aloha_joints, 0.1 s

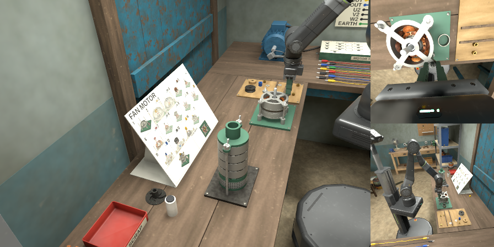R joints -31 26 115 0 39 8, 379 113 121, 0 0 -100, 38 -92 0, 19. Torso joints 470. Base. Camera -145 1156 726, 63 -54 -56, -69 -72 -9
[-0.534, 0.462, 2.007, 0.001, 0.675, 0.144, 0.17, 0.470, 0.000, 0.000, 0.000]

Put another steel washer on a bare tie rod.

[-0.532, 0.475, 2.009, 0.001, 0.659, 0.141, 0.14, 0.470, 0.000, 0.000, 0.000]
